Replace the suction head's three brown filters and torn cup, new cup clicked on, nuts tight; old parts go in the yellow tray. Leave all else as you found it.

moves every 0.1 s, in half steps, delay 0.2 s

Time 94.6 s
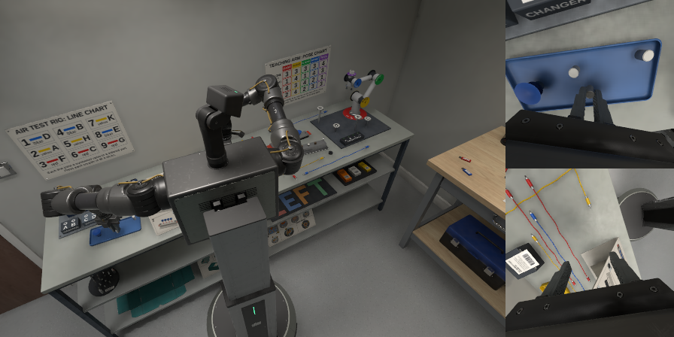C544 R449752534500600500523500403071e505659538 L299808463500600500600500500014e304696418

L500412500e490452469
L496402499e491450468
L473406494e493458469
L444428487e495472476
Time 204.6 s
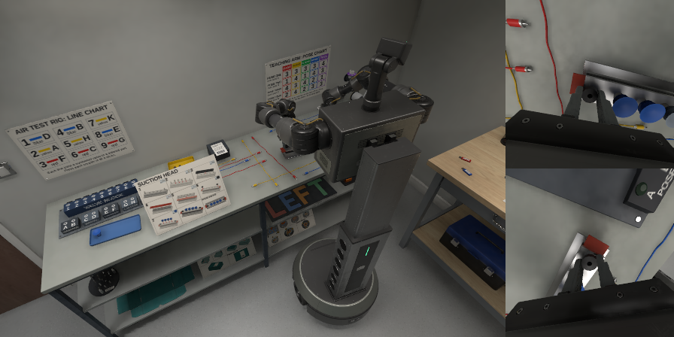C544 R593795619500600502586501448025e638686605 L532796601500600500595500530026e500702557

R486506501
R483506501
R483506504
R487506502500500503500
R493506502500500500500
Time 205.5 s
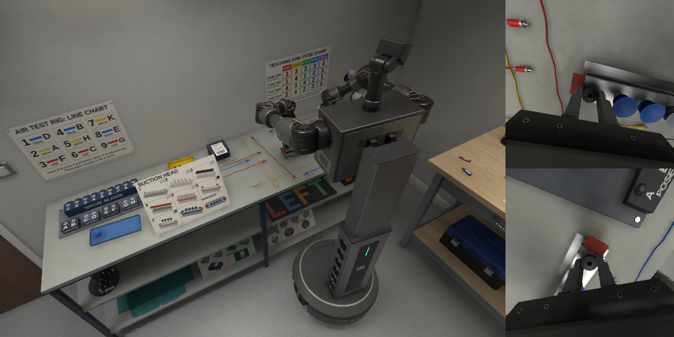C544 R593795619501600501586499449025e637686604 L532796601499600500595500530026e500702557

R504500498
R504502498
R504506498
R504508498
R504510498
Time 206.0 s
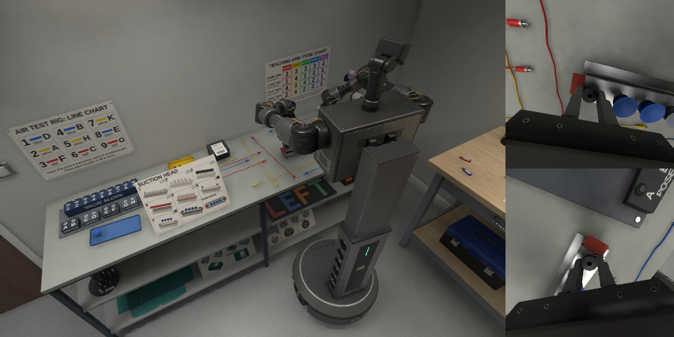C544 R593795619501600501586500449025e638686605 L532796601500600500596500530026e500702557

hold
R503510500499498499500
R507508495
R510508495
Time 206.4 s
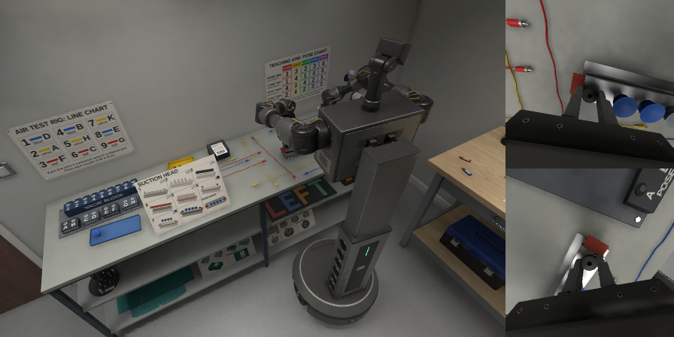C544 R593795619501600501586500449025e638686605 L532796601500600500596500530026e500702557

R508508494
hold
hold
hold
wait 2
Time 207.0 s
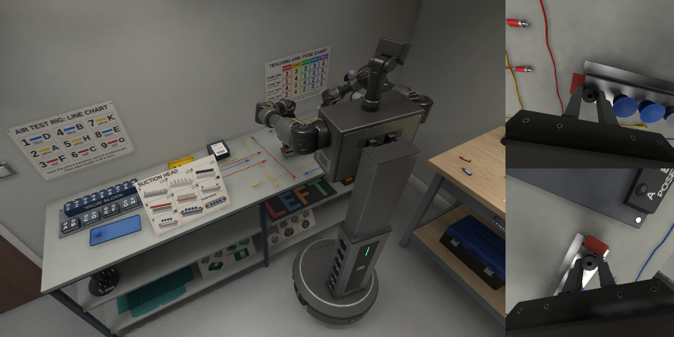C544 R593795619501600502586500449025e638686605 L532796601500600500596500530026e500702557

R507508495
R507508498
R510508498
hold
R510508501
R513508503
R514508502
R517508502
hold
R516508503
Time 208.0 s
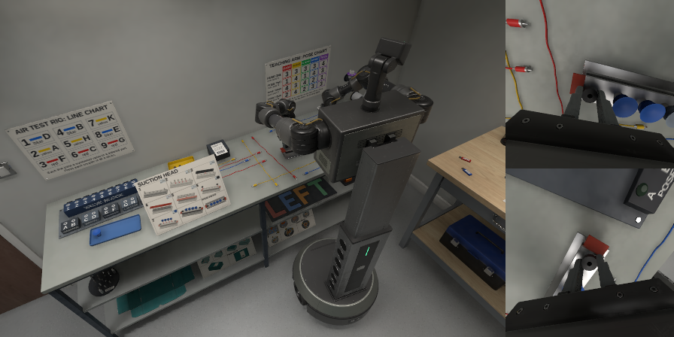C544 R593795619500600501586500450025e638686605 L532796601500600500596500530026e500702557

R511510502
R509508502
R504508501
R503508500
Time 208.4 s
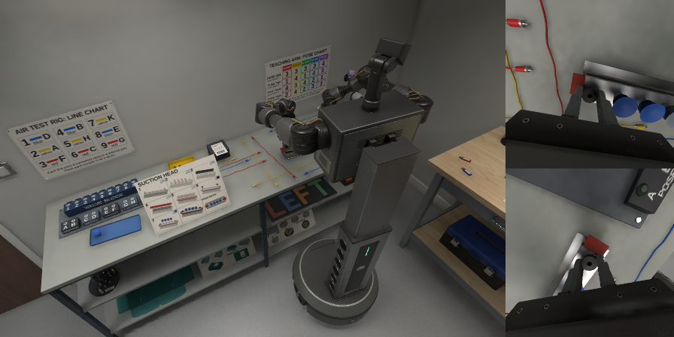C544 R593795619500600501586500450025e639686605 L532796601500600500596500530026e500702557

R500510500
R500508500
hold
R499508499500498500500
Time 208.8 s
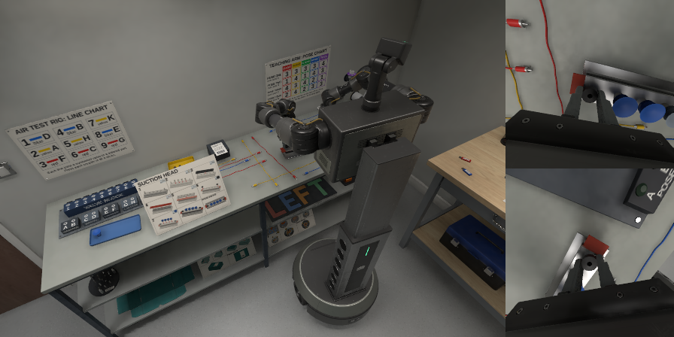C544 R593795619501600501586499449025e638686604 L532796601500600500596500530026e500702557

hold
R500506500500502500500
hold
R499506499
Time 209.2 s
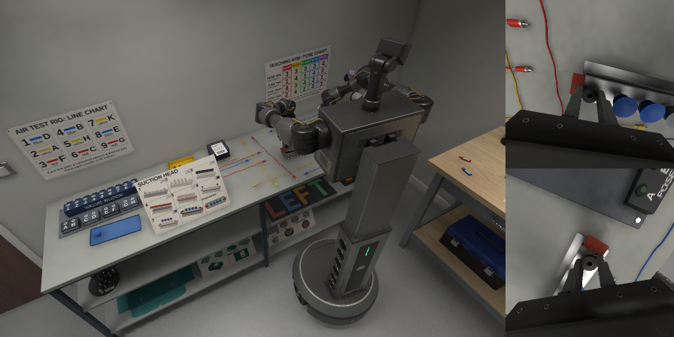C544 R593795619501600501586499450025e637686604 L532796601500600500596500530026e500702557

R497508497500494500500
R499508499500492500500
R497506500500496500500
R497506497497504500500
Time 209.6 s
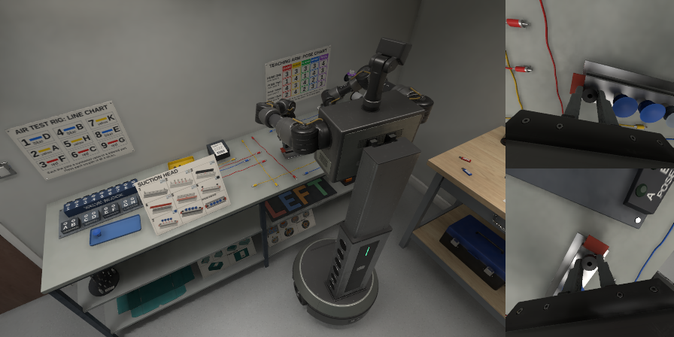C544 R593795619501600501587499451025e637686604 L532796601500600500596500530026e500702557

R497506497499508501500
R496508499500504500500
R496506499500496500500
R496506499499492501500
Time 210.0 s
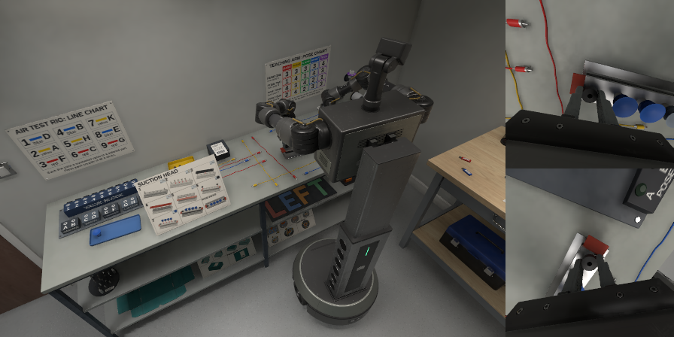C544 R593796619501600501586499448025e637686604 L532796601500600500596500530026e500702557

hold
R496508499499502501500
R494506500500506500500
R496506499
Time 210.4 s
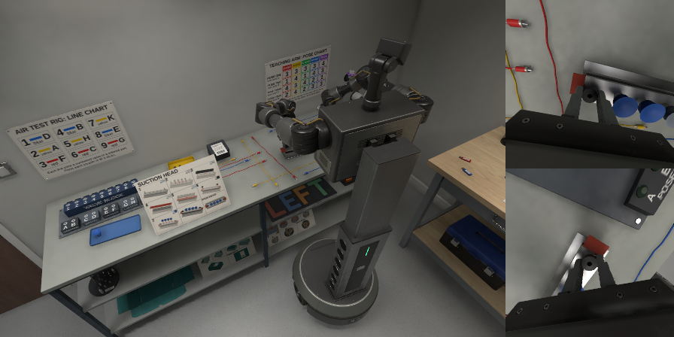C544 R593796619502600501587499451025e637686604 L532796601500600500596500530026e500702557

R497506500499498501500
R497506500499494501500
R496506499499494501500
R497506497500500500500
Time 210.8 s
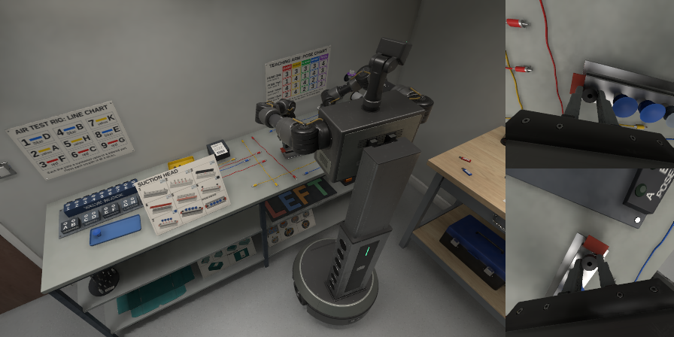C544 R593796619502600501587499450025e637687604 L532796601500600500596500530026e500702557

R499506499500506500500
R497508497499506501500
R496506496499500501500
R496506496499494501500
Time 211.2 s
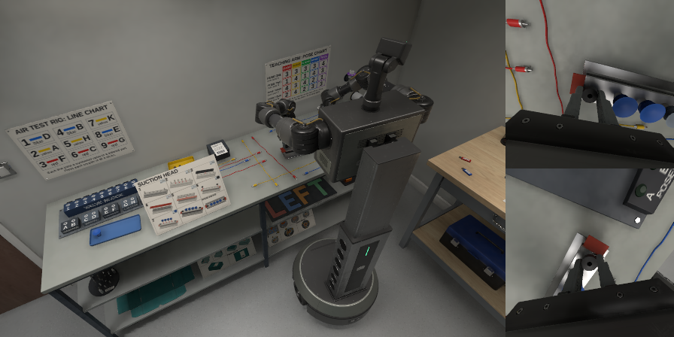C544 R593796619502600501586499449025e637686604 L532796601500600500596500530026e500702557

R496508496499492501500
R494506495499498501500
R493506496499504501500
R493508496499506501500
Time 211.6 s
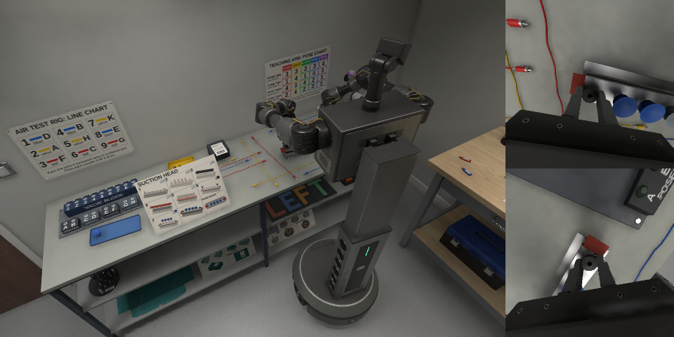C544 R593796619502600501587499451025e637686604 L532796601500600500596500530026e500702557

hold
R491506498499496501500
R493506499499492501500
hold
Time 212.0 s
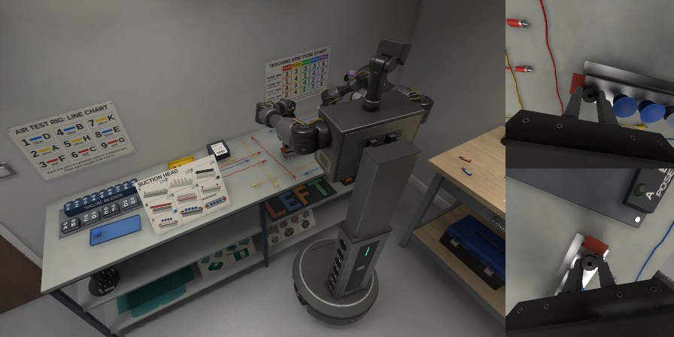C544 R593796619502600501586499448025e637687604 L532796601500600500596500530026e500702557

R493506499499502501500
R494506500499506501500
hold
R497506500499498501500
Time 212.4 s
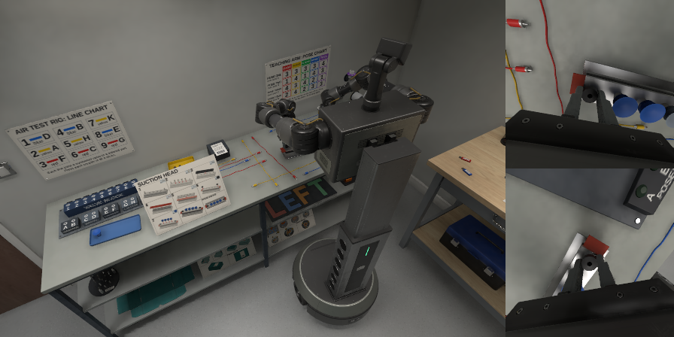C544 R593796619502600501586499450025e637686604 L532796601499600500596501530026e500702557

R496506499499494501500
R496506499499494501500
R499506499499500501500
R498506496499506501500
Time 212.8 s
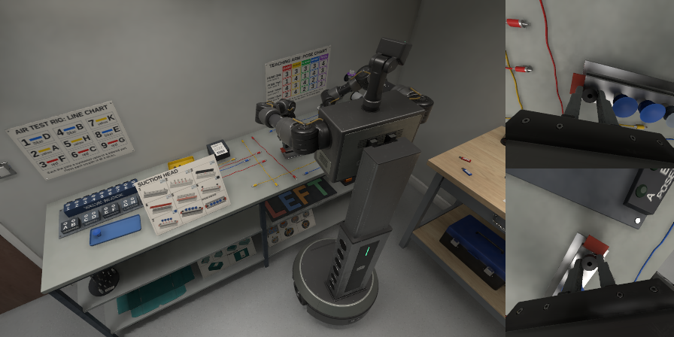C544 R593796619502600501587499451025e637687604 L532796601500600500596500530026e500702557

R496506496
R497506495499500501500
R497508495499494501500
R495508493499492501500
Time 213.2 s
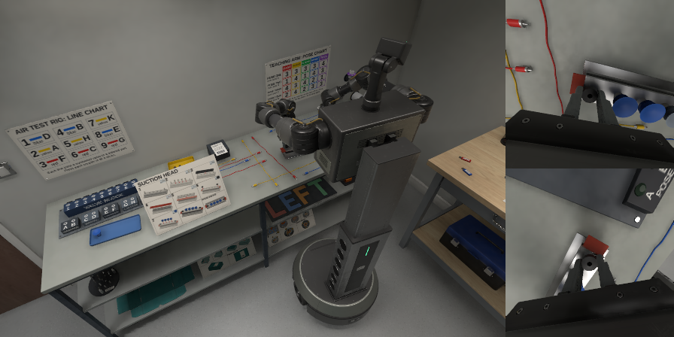C544 R593796619502600501586499449025e637687604 L532796601500600500596501530026e500702557

R494506492500498500500
R493506493499504501500
R493508493499506501500
R491508492499502501500
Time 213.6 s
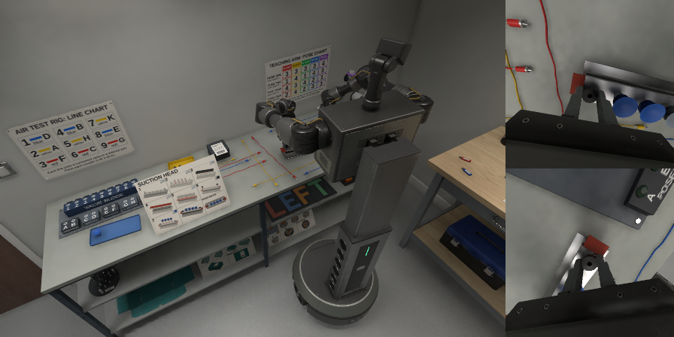C544 R593796619502600502587499450025e637686604 L532796601499600500596501530026e500702557

R490506494499494501500
R488506495496492502500
R499500501500502500500 L499500501500500500500
hold
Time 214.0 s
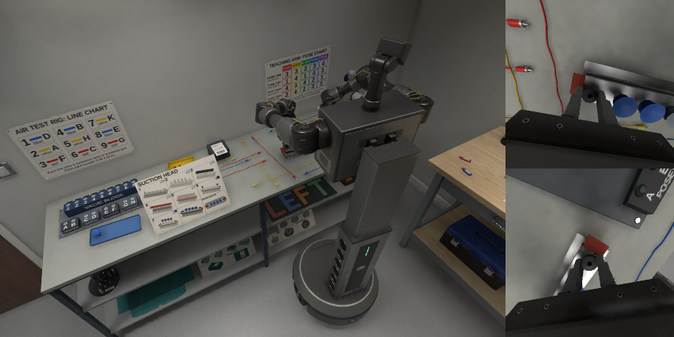C544 R593796619502600502587499450025e637686604 L532796601499600500596501530026e500702557

hold
hold
hold
R499500501500546500500 L499500501500546500500
R500500500500594500500 L499500501500592500500
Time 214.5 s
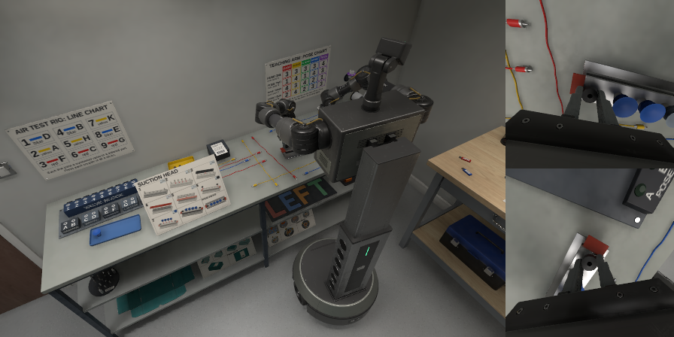C544 R593796619502600502586499449025e637687604 L532796601499600500596501529026e500702557

R499500499501618501500 L499502501500616500500
R499500499500618500500 L499502499500618500500e508468512
R500500497500616500500 L499502499501618501500
R500500497500618500500 L499502499501618501500
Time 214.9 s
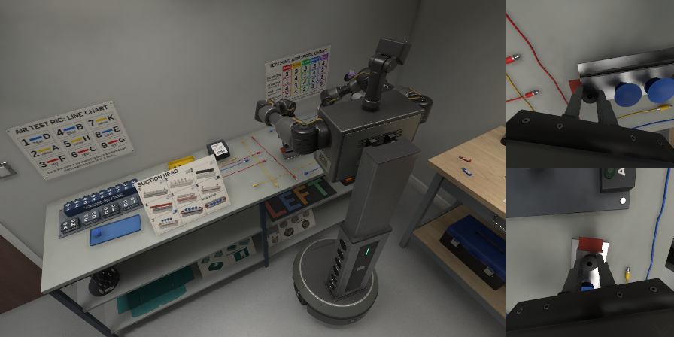C544 R593796619503600501549499413025e639690604 L532796601500600500598500479025e500699558

R500500497500618500500 L499502499501618501500
R498500496500618500500 L499502499501618501500
R500500494500618500500 L499502499500618500500e516466509
R498502493500616500500 L499502499500616500500e515478510
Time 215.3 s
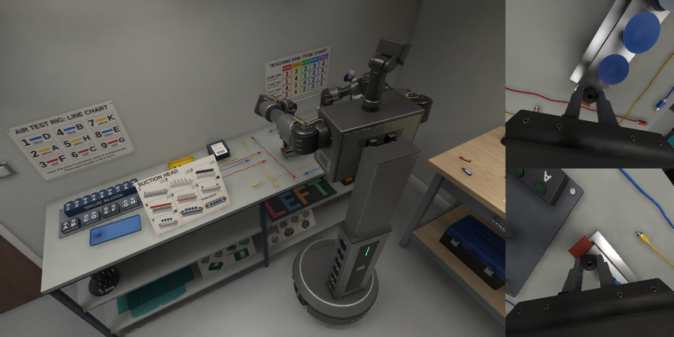C544 R593796619503600499469499405025e641697604 L532796601500600500550500413025e501692560

R498502493499616501500 L499502499501618501500e506496505
R498502493499616501500e514522496 L499502499501618501500e499500501
R497502492499620501500e508510500 L499502499501618501500e501500501
R495502493499618501500e508510500 L501502499500616500500e501506499
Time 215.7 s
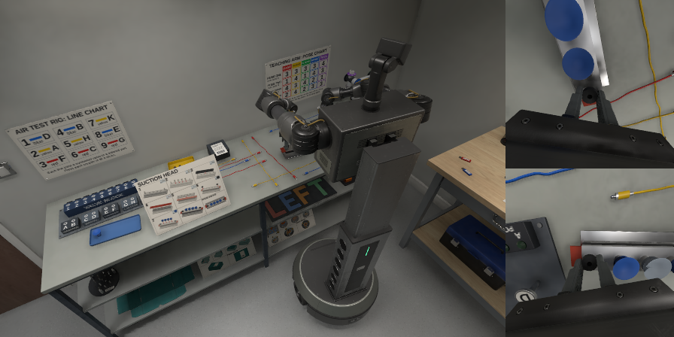C544 R593796620501600498409500458025e645702603 L532796601500600500470500405025e504688561

R495502493499616501500e508508499 L501502499500616500500e499506499
R494502492499616501500e508510499 L501502499501618499500e500500500
R493502493499616501500e506506500 L501502499501618499500e503498500
R493502493499618501500e505510497 L501502499500620500500e500502500
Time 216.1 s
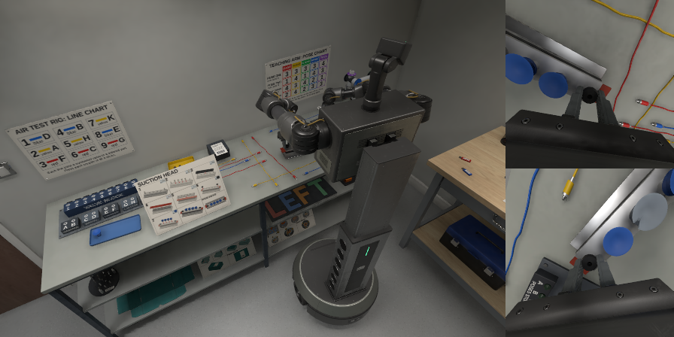C544 R593796620499600499408499540025e647704603 L532796601500600500409500458025e504689561

R491502495499618501500e504506498 L500502497500618500500e501504499
R493502496500618503500e503502500 L500502497500618500500e500502500
R491502498500616503500e500498500 L500502497499618499500e501500501
R491502498500616503500e497498500 L500502497499618499500e500502500
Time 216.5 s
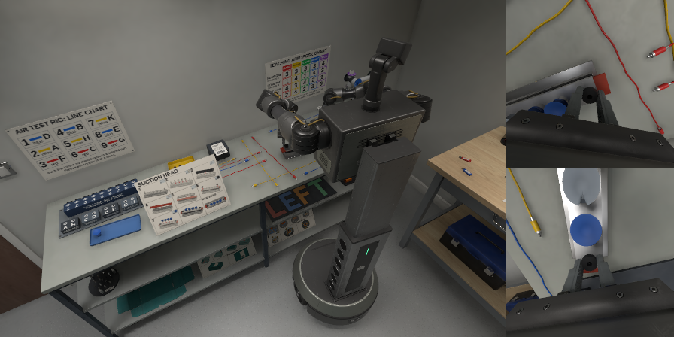C544 R593796620498600500468499595025e648705603 L532796601500600500408500539025e504688561

R491502498500618503500e494498500 L500502497500618500500e500502500
R493502499500618503500e493498499 L500502497499616499500e500498503
R493502499501618501500e492496501 L500502497499618499500e504498501
R494502500501610501515 L500502497500612500514
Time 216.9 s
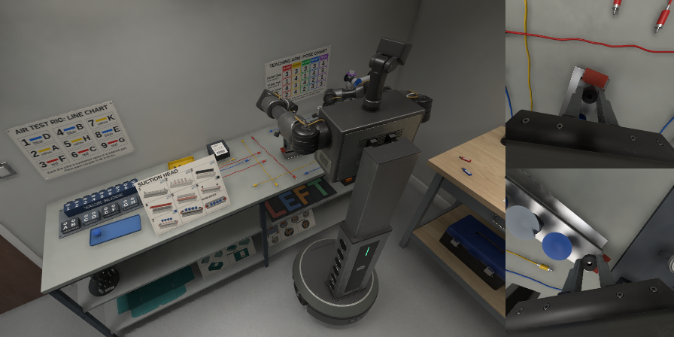C544 R593796619499600502548499588025e648705603 L532796601500600500466500594025e504688561

R494502500501572501510 L500502497500574500510
hold
R499502499500504500500
L500498500499500501500
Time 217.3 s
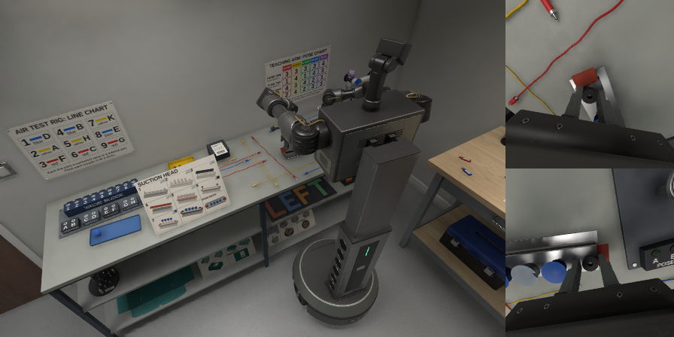C544 R593796619500600503594499534039e647705603 L532796601500600500537500593032e505686562

hold
R503500500 L501500501
hold
R500500500
